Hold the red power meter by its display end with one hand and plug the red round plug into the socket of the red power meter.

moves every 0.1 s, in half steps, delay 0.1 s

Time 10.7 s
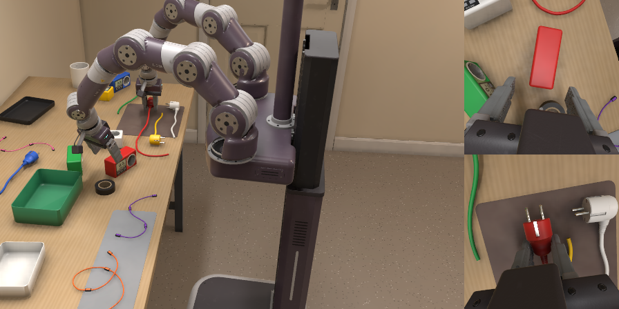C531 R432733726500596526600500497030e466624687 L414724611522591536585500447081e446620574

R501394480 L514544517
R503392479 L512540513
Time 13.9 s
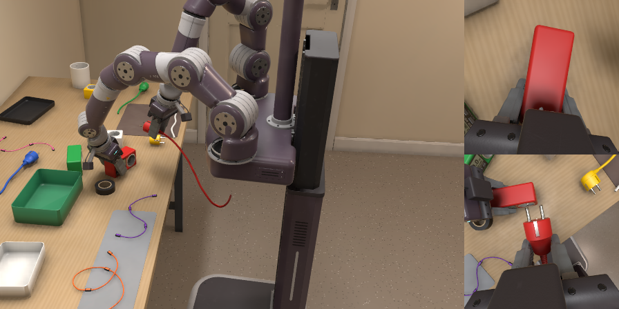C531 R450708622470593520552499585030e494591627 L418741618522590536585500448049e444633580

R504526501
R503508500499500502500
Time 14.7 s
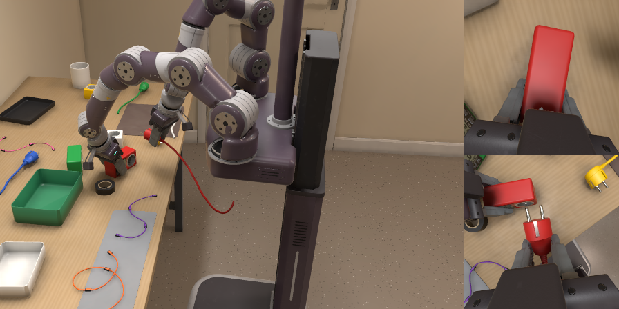C531 R450713622468593519552500586030e493597626 L418741618522590536585500448049e444633580

hold
hold
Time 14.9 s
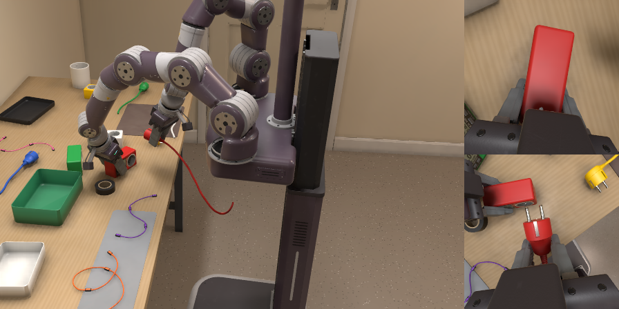C531 R450713622468593520552500586030e493597626 L418741618522590536585500448049e444633580

hold
hold
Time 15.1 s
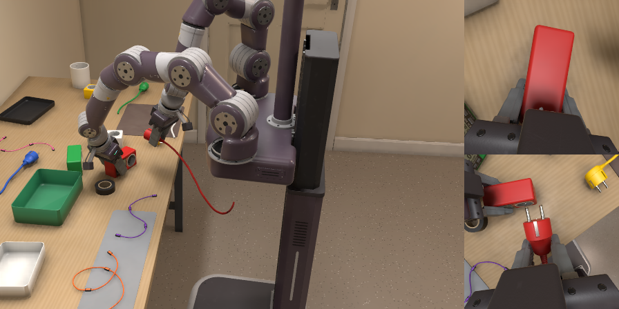C531 R450713622468593520552500586030e493597626 L418741618522590536585500448049e444633580

hold
hold
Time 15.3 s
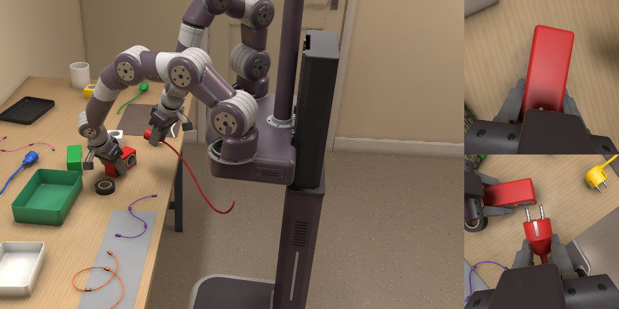C531 R450713622468593520552500586030e493597626 L418741618522590536585500448049e444633580

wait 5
R494506495497500495500 L500482500
R486516488493500489500 L499464502
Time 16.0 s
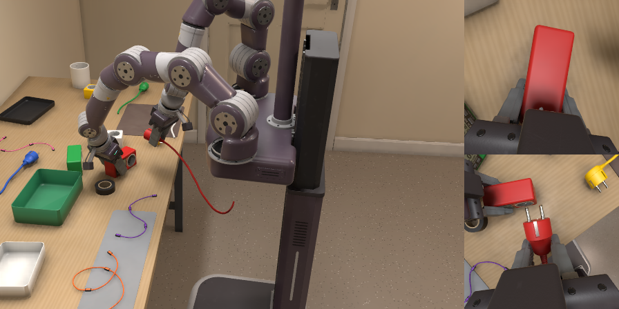C531 R450713622468593520552500586030e493597626 L418741618522590536585500448049e444633580

R477524481490500484500 L496446502
R471528478487500481500 L496438502
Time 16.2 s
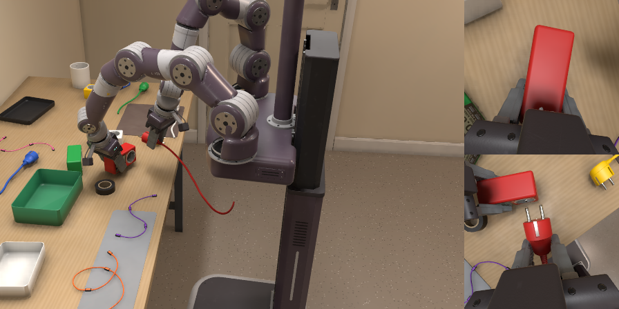C531 R448716620474595517552499586030e489598625 L418736618522591536586500448049e444630580

R469526487490502487500 L496444502
R471522497495500493500 L497458503
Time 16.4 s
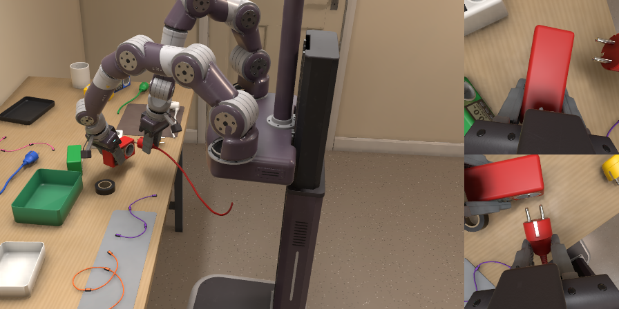C531 R444719618481597513552499585030e481599623 L417729618522591536586500448049e446625579

R483510501 L500476503
R496502502499500502500
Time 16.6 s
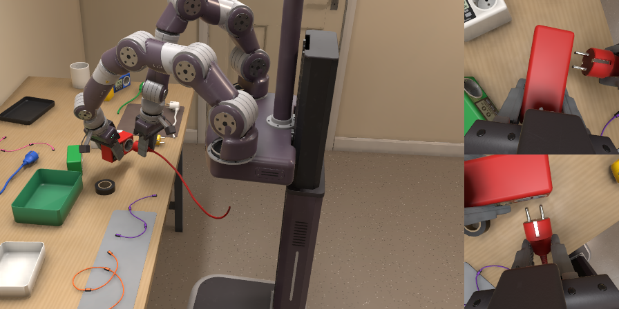C531 R441722618484598511552499585030e475601622 L417726618522591536585500448049e447622579

hold
hold
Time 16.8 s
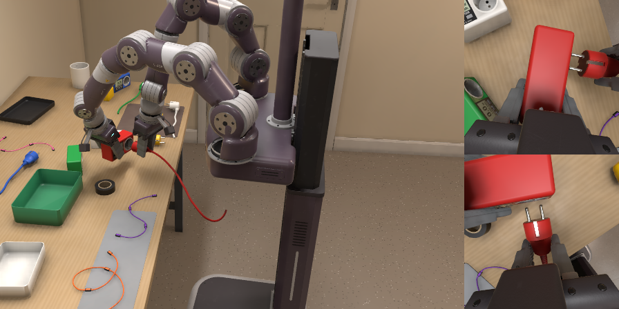C531 R441722618483598511552499585030e475601622 L417726618522591536585500448049e447622579

R503498500
hold
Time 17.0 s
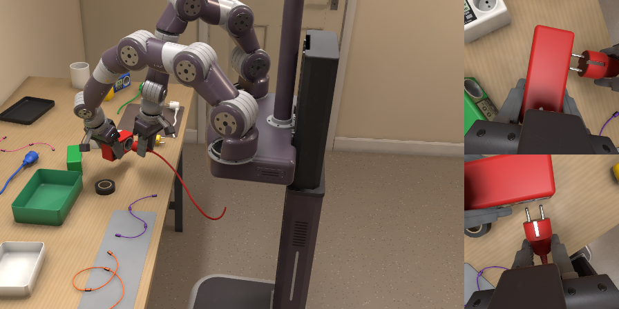C531 R441722618483598511552500585030e475601622 L417726618522591536585500448049e447622579

hold
hold
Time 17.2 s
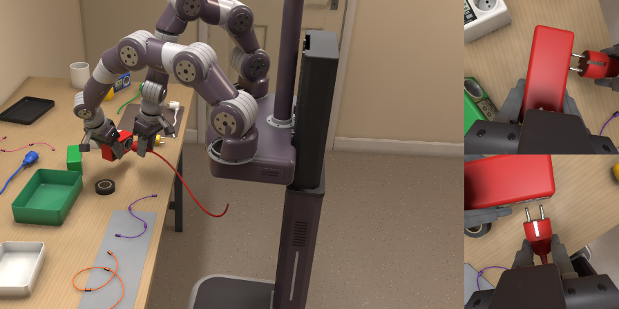C531 R441722618483598511552500585030e475601622 L417726618522590536585500448049e447622579

hold
hold
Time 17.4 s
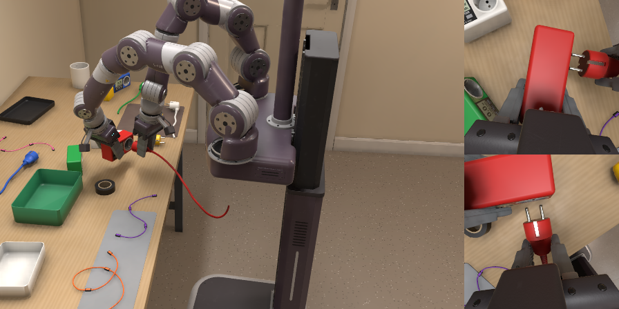C531 R441722618483598511552500585030e475601622 L417726618522591536585500448049e447622579

hold
hold
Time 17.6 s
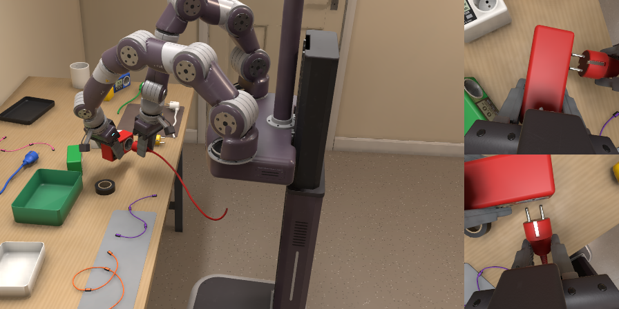C531 R441721618483598511552500585030e475601622 L417726618522591536585500448049e447622579

hold
hold
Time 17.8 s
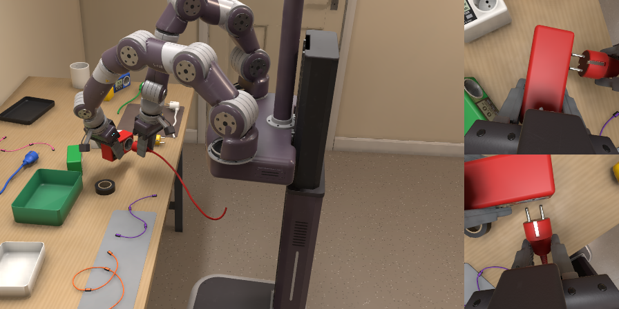C531 R441722618483598511552500585030e475601622 L417726618522591536585500448049e447622579

hold
hold
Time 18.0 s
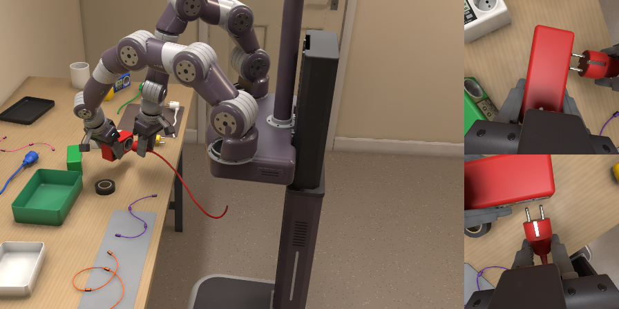C531 R441722618483598511552500585030e475601622 L417726618522591536585500448049e447622579

hold
hold
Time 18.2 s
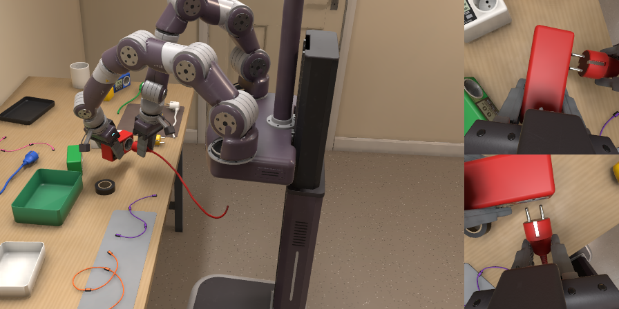C531 R441722618483598511552500585030e475601622 L417726618522591536585500448049e447622579

hold
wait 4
R493500505500500503500
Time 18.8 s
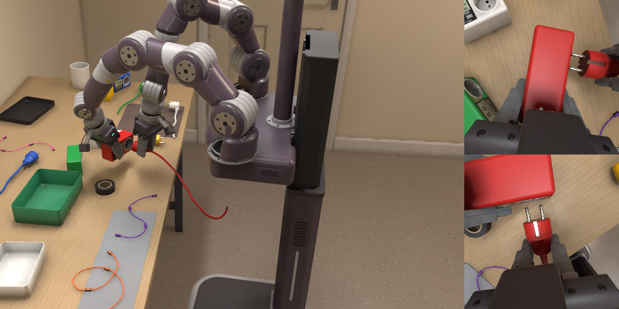C531 R441722618483598511552500585030e475601622 L417726618522591536585500448049e447622579

R484500510499498504500
R480500512
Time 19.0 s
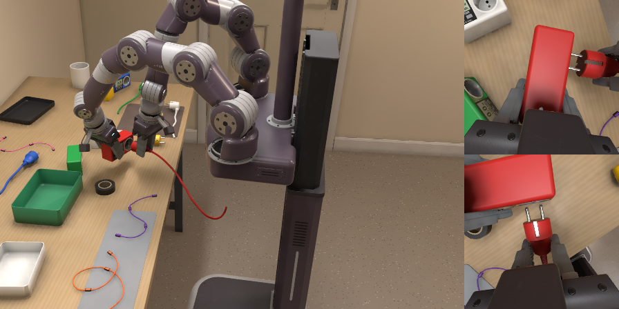C531 R440722619482598511552500585030e475601623 L417726618522590536585500448049e447622579

R481500513
R485498511
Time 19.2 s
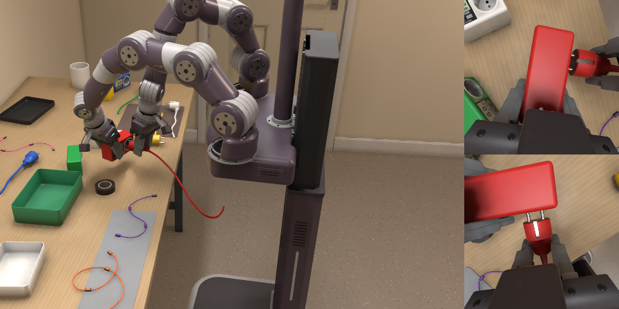C531 R437722620481598510551501586030e474602624 L417726618522591536585500448049e447622579

R489498507
R490498505
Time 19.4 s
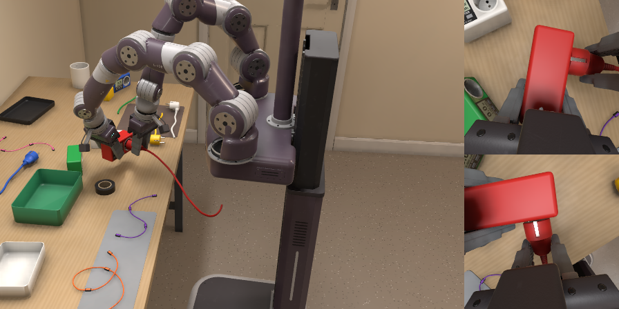C531 R436722621481598510551501586030e472602625 L417726618522591536585500448049e447622579

R492498506 L504496498
R492496506 L508496497500504500500
